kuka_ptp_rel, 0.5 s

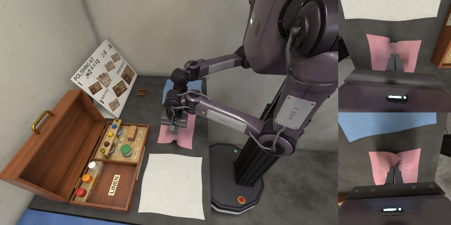R joints -5 1 -27 97 -24 -92 -35, 366 -32 870, 0 1 -100, -100 5 0, 2. L joints -9 5 -27 102 29 -91 -94, 373 111 868, 0 -1 -100, 100 -5 0, 2. Torso joints 886. Base. Camera 295 560 1508, 15 -66 -74, -99 -16 -5

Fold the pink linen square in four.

R: PTP_REL {A1 1.85, A2 -4.59, A3 3.73, A4 3.26, A5 -0.90, A6 -7.40, A7 -3.28}
R: GRIP(4.3)
L: PTP_REL {A1 5.05, A2 1.65, A3 -1.08, A4 3.40, A5 -0.85, A6 -7.90, A7 2.27}
L: GRIP(1.9)
